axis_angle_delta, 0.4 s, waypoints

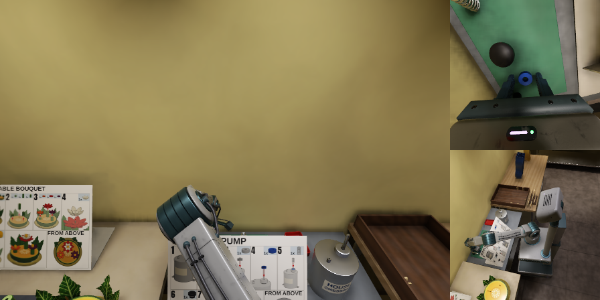R 630 138 22, 0 -1 -100, -93 36 0, 45. Base. Camera 14 141 813, 87 -9 -48, -11 -99 0

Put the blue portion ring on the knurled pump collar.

position: 0.0 0.0 0.0; rotation: 0.68 -0.73 -0.02 0.1; gripper: 0.0
base: 0.0 0.0 0.0
